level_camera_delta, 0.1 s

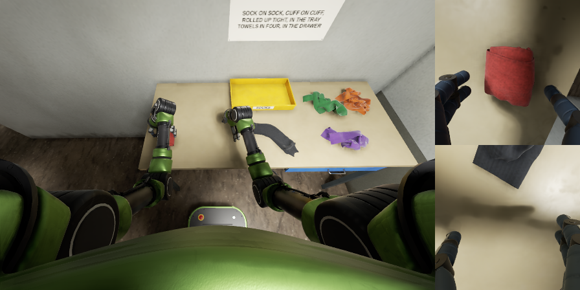R 73 796 506, 0 100 0, 51 0 -86, 126, tips 0 -75 145, 12 74 147, -12 74 147. L -304 780 462, 0 100 0, -100 0 -8, 102, tips 0 60 146, 12 -59 146, -12 -59 147. Base. Head 0 63. Camera 1674, 0 89 45, 100 0 0

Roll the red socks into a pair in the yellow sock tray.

R500500500t500500500i500500500m500500500 L500517500500500500501t500500500i500500500m500500500 B500500500 E500500
